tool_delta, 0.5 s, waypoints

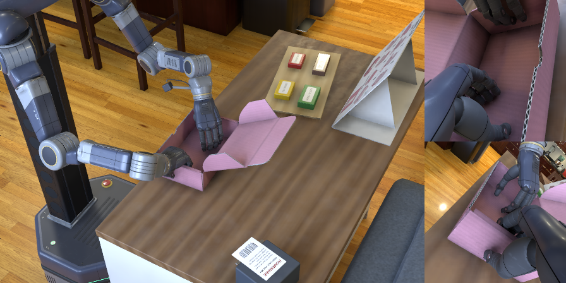R -164 1285 1265, 10 97 20, 45 -22 87, 3, tips 18 38 123, 26 56 125, 5 57 124, -12 58 120, -26 59 110. L -79 1303 1418, 1 100 0, -21 0 98, 44, tips 15 -16 125, 21 -76 125, 4 -75 125, -12 -75 122, -27 -77 109. Base. Camera 1320, -3 68 74, 100 4 0

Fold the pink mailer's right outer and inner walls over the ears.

R500501499514500500497t501534481i494480490m500492496r500497499l500497499 L502502519497500500487t502486498i500499501m501500500r500500500l500500500 B500500500
